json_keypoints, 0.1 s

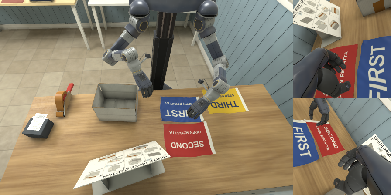R 479 -179 1043, 7 5 -100, 80 59 8, 31, tips 15 24 124, 22 70 125, 4 70 125, -13 70 121, -27 72 109. L 572 119 930, 0 0 -100, -52 85 0, 31, tips 15 -24 124, 21 -70 125, 4 -69 125, -13 -71 122, -28 -72 109. Base. Camera 973 -227 1745, -54 6 -84, 5 100 3
{"right": {"points": [470.3, -184.2, 1162.1, 458.3, -193.6, 1040.4, 499.2, -163.7, 1044.6], "thumb": [14.8, 24.0, 124.3], "index": [21.6, 69.8, 125.5], "middle": [3.9, 69.9, 125.2], "ring": [-12.5, 70.4, 121.3], "little": [-27.3, 72.2, 109.0]}, "left": {"points": [572.0, 119.1, 1049.7, 558.9, 140.9, 929.7, 585.6, 97.4, 929.7], "thumb": [14.8, -23.6, 124.3], "index": [21.2, -69.9, 125.0], "middle": [3.9, -69.5, 124.9], "ring": [-12.7, -70.6, 121.5], "little": [-27.6, -72.2, 109.5]}, "base": [0.0, 0.0, 0.000]}

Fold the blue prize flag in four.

{"right": {"points": [457.5, -144.4, 1158.5, 446.7, -155.3, 1036.8, 483.3, -120.3, 1041.0], "thumb": [14.8, 23.5, 124.4], "index": [21.6, 70.6, 125.5], "middle": [3.9, 70.0, 125.2], "ring": [-12.5, 70.6, 121.4]}, "left": {"points": [572.0, 114.5, 1045.7, 561.1, 137.3, 925.6, 583.3, 91.7, 925.7], "thumb": [15.0, -23.5, 124.2], "middle": [3.9, -69.6, 124.9], "ring": [-12.7, -70.7, 121.5], "little": [-27.6, -72.4, 109.5]}}
